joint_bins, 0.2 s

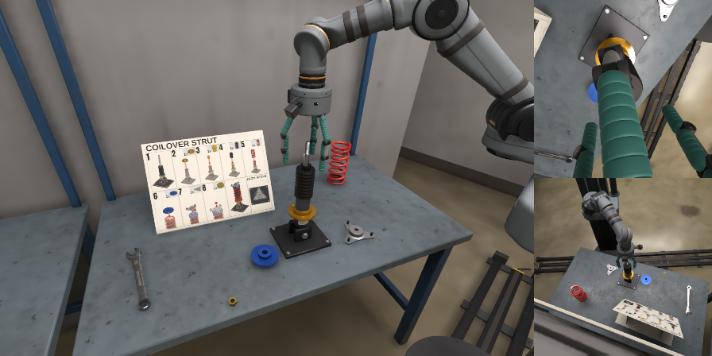R joints -6 -26 43 69 -23 82 44, 592 252 292, -2 0 -100, -58 -81 1, 100. Torso joints 797. Base. Camera 156 791 646, 64 -57 -52, -67 -75 0

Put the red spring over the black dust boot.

119 141 120 104 112 169 108 199 128 128 128 128
